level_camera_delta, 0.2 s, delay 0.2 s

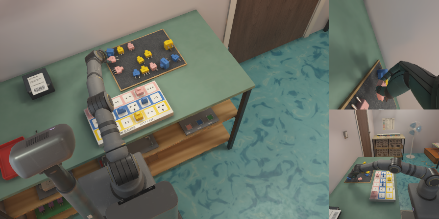R -327 1352 1127, 42 88 22, -41 -4 91, 5, tips 12 27 104, 13 52 105, 5 37 59. Base. Camera 1415, -2 85 52, 100 3 0

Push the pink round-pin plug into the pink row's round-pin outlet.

R477466456509540565495t501514495i502487495m500500496 B500500500
